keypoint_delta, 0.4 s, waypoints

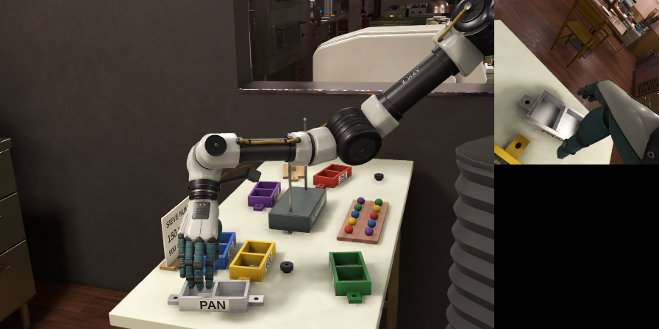R -98 538 1003, 0 100 0, -10 0 -99, 96, tips 15 -12 123, 21 106 124, 4 106 125, -13 107 122, -28 104 102. Base. Camera 1375, -1 31 95, 100 5 0

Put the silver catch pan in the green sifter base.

R501501498501500500502501500 B500500500
